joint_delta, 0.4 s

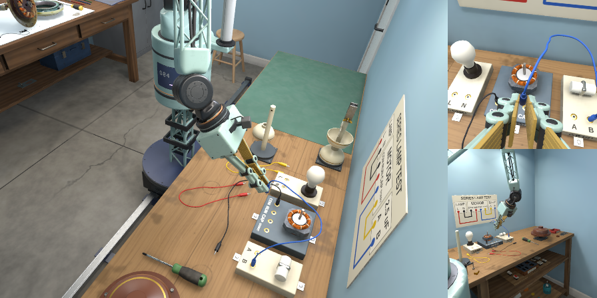R joints -32 49 105 79 38 -131, 640 621 183, -12 63 -77, 99 8 -8, 11. Torso joints 227. Base. Camera 1270 711 840, -71 -25 -66, -40 91 10

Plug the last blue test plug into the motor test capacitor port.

R466545515700447335489
